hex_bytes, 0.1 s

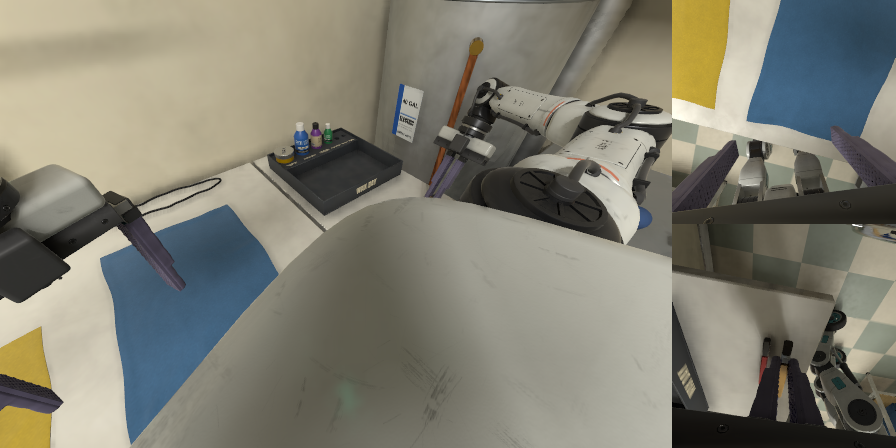R 261 438 538, -38 88 -30, 65 2 -76, 12. L -235 276 113, 0 100 0, 46 0 89, 128. Base. Head -63 45. Camera 477, 0 71 70, 100 0 0

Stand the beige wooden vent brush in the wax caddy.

7447207D882D8B1727FFF800800800800800800000800800800800800
